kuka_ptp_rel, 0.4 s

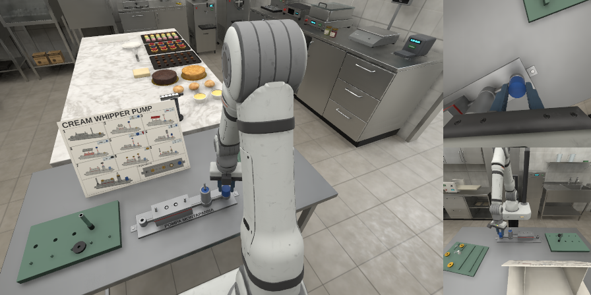R joints 11 23 131 0 25 -168, 438 -73 60, 0 0 -100, -40 -92 0, 33. Torso joints 578. Base. Camera 0 119 715, 68 -27 -68, -37 -93 0

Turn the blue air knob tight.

PTP_REL {A1 0.00, A2 0.09, A3 0.09, A4 0.01, A5 -0.33, A6 14.42}
GRIP(24.8)
